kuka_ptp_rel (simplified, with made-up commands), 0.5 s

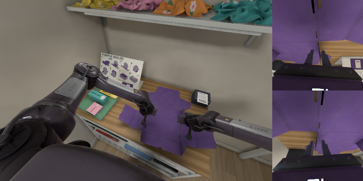R joints 84 33 -123 94 -29 -31 126, 568 -121 66, 54 11 -84, -25 97 -4, 26. L joints 79 31 -116 96 -42 -43 143, 541 118 61, 55 3 -84, 2 100 4, 26. Torso joints 815. Base. Camera 129 34 725, 61 29 -74, 43 -90 0

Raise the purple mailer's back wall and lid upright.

R: PTP_REL {A1 7.63, A2 1.80, A3 -1.20, A4 5.74, A5 -7.21, A6 9.76, A7 -12.02}
R: GRIP(37.9)
L: PTP_REL {A1 7.35, A2 2.91, A3 -1.88, A4 5.01, A5 -3.48, A6 12.61, A7 -14.35}
L: GRIP(27.8)
